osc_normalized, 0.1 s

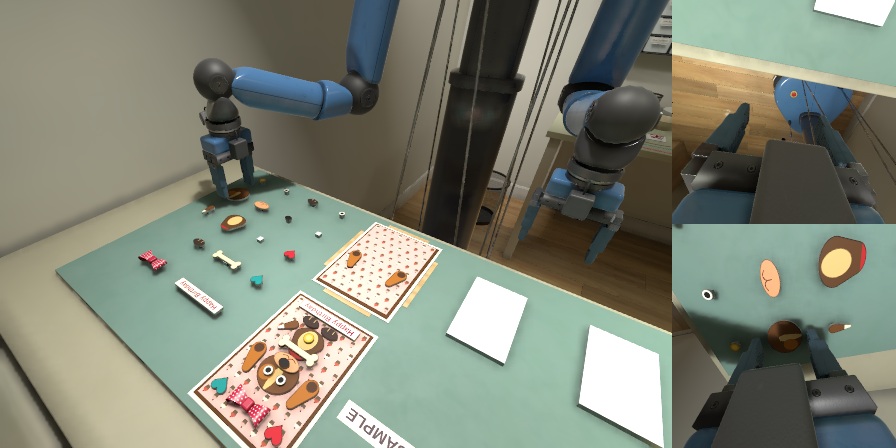R 383 -425 44, 0 1 -100, 98 -17 0, 63. L 283 216 54, 0 0 -100, -15 -99 0, 94. Base. Camera 866 81 423, -72 -37 -59, -47 89 1

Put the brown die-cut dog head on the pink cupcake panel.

[0.003, 0.003, -0.012, 0.000, 0.000, 0.000, -0.35, 0.000, 0.000, 0.000, 0.000, 0.000, 0.000, -1.00, 0.000, 0.000, 0.000]
